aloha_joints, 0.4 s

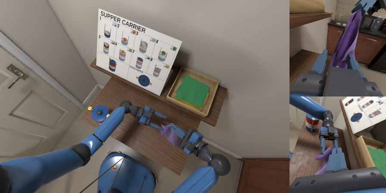R joints 16 1 119 62 -98 78, 482 -130 363, 35 81 -47, 81 0 59, 2. L joints -9 9 76 81 -74 -92, 505 -66 250, 11 -98 -17, -99 -12 1, 57. Torso joints 841. Base. Camera 293 -52 1037, 36 17 -92, 47 -88 2
[-0.157, 0.152, 1.334, 1.416, -1.287, -1.601, 0.61, 0.284, 0.019, 2.075, 1.082, -1.716, 1.354, 0.02, 0.841, 0.000, 0.000, 0.000]

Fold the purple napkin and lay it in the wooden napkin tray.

[-0.154, 0.231, 1.199, 1.459, -1.387, -1.683, 0.58, 0.284, 0.019, 2.075, 1.083, -1.716, 1.354, 0.03, 0.841, 0.000, 0.000, 0.000]
